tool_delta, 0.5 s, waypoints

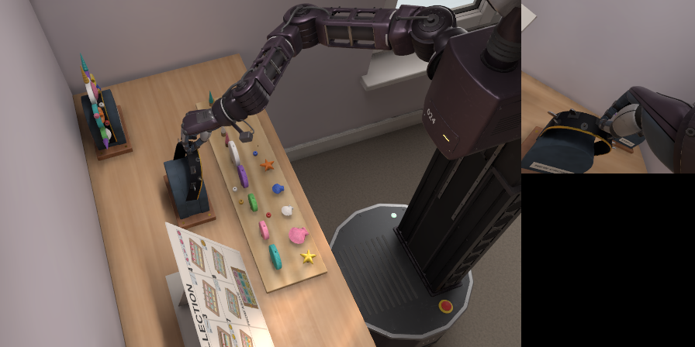R -163 990 709, -31 95 -7, -94 -32 -13, 0, tips 14 36 104, 15 45 105, 5 38 53, -9 36 47, -18 35 43. Base. Camera 1215, 0 84 54, 100 0 0

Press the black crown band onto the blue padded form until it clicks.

R503513505511498500500t503516493i502484493m500500500r501499501l500500500 B500500500
